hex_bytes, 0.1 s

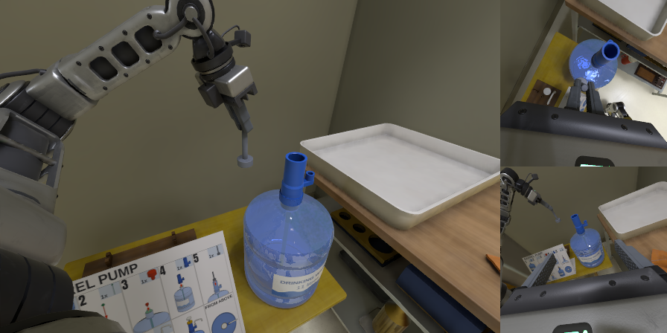R 338 113 20, -35 33 87, 94 10 34, 110. L -13 150 407, 33 90 28, 64 0 -77, 12. Base. Head 34 32. Camera 1267, 0 53 85, 100 0 0

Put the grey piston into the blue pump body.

8008008008008008000008F68A28148127F77E4EBA800800800800800
